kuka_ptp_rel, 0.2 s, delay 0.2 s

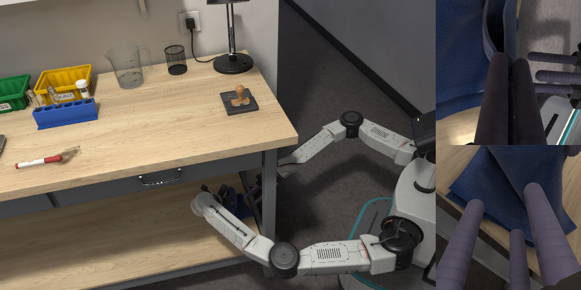R joints 91 25 81 94 53 37 -65, 708 138 312, 50 63 -59, 37 46 81, 48. L joints 82 39 106 52 -23 -98 -147, 775 210 344, 4 -77 -64, -14 -64 76, 8. Torso joints 56. Camera 97 1112 1605, 48 -61 -64, -83 -56 -9

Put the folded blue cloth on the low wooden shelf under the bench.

R: PTP_REL {A1 -0.57, A2 -1.20, A3 -0.72, A4 -3.17, A5 4.07, A6 -1.21, A7 -4.24}
R: GRIP(0.0)
L: GRIP(4.3)
